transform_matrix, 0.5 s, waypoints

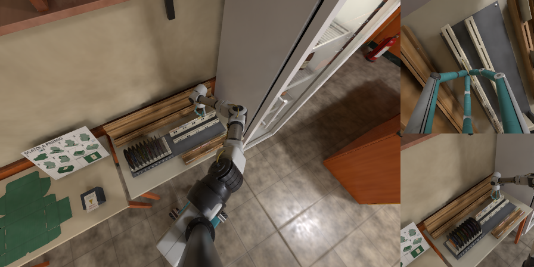R 491 -615 102, -6 0 -100, -23 97 2, 5, tips 0 -6 200, 9 7 200, -8 5 199. Base. Head -49 64. Camera 16 -59 1269, 28 -32 -90, -75 -66 0
matrix: -0.971 -0.230 -0.057 0.491 -0.231 0.973 0.003 -0.615 0.054 0.016 -0.998 0.102; gripper: 0.005; thumb: 0.000 -0.006 0.200; index: 0.009 0.007 0.200; middle: -0.008 0.005 0.199
base: 0.000 0.000 0.000
head: -0.850 1.121

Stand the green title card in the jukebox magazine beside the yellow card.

matrix: -0.977 -0.211 -0.033 0.396 -0.212 0.977 0.005 -0.616 0.031 0.012 -0.999 0.136; gripper: 0.032; thumb: 0.000 -0.023 0.200; index: 0.019 0.011 0.200; middle: -0.020 0.012 0.200
head: -0.848 1.121
